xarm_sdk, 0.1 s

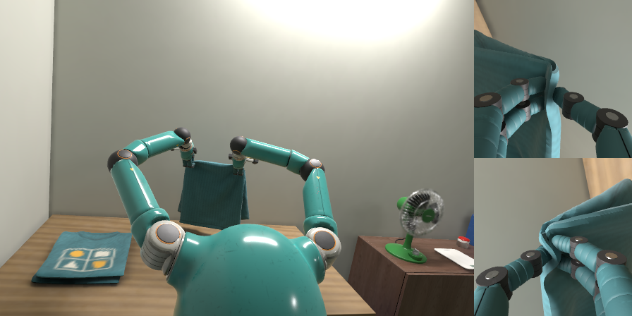R 653 -91 366, 77 -27 -58, -55 18 -81, 0, tips 0 -9 145, 12 7 146, -12 8 146. L 730 127 366, 76 -28 -58, 55 -19 81, 3, tips 0 7 145, 12 -14 146, -12 -13 146. Base. Camera -677 250 669, 96 -23 -18, -21 -97 14
right.set_servo_cartesian([653.0, -90.9, 365.6, -125.4, -0.5, -109.0])
right.set_gripper_position(0)
right.move_thumb(0.0, -8.6, 145.0)
right.move_index(11.5, 6.9, 146.0)
right.move_middle(-11.5, 7.8, 145.7)
left.set_servo_cartesian([730.1, 126.8, 366.1, 125.5, 0.6, 70.3])
left.set_gripper_position(21)
left.move_thumb(0.0, 7.1, 144.9)
left.move_index(11.5, -13.7, 146.0)
left.move_middle(-11.5, -12.7, 146.0)
base.move(0.0, 0.0, 0.0)

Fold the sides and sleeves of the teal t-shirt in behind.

right.set_servo_cartesian([650.8, -90.5, 361.5, -125.7, -0.1, -108.5])
right.move_thumb(0.0, 13.5, 132.8)
right.move_index(11.5, -9.3, 138.1)
right.move_middle(-11.5, -7.0, 138.9)
left.set_servo_cartesian([727.9, 127.2, 361.1, 125.5, 0.6, 70.2])
left.set_gripper_position(0)
left.move_thumb(0.0, -14.3, 133.0)
left.move_index(11.5, 2.6, 139.1)
left.move_middle(-11.5, 3.9, 138.7)
base.move(0.0, 0.1, 0.0)
